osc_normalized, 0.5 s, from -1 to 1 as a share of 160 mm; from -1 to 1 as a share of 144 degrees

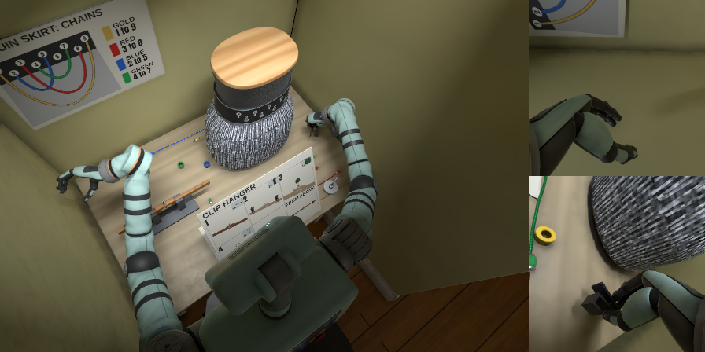R 520 -575 761, 3 -31 -95, 79 59 -17, 7, tips 13 29 104, 17 49 105, 4 48 105. L 606 268 1002, -18 74 -65, -74 -54 -40, 44, tips 12 -11 105, 17 -67 106, 3 -67 105. Base. Camera 85 94 1890, 29 -30 -91, -57 -82 9

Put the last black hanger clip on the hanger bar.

[-0.070, 0.117, 0.226, 0.019, -0.024, 0.007, 1.00, 0.000, 0.000, 0.000, 0.000, 0.000, 0.000, 0.000, 0.000, 0.000, 0.025, -0.093, 0.179, -0.025, -0.023, -0.039, -0.10, 0.000, 0.000, 0.000, 0.000, 0.000, 0.000, 0.000, 0.000, 0.000, 0.000, 0.000, 0.000]
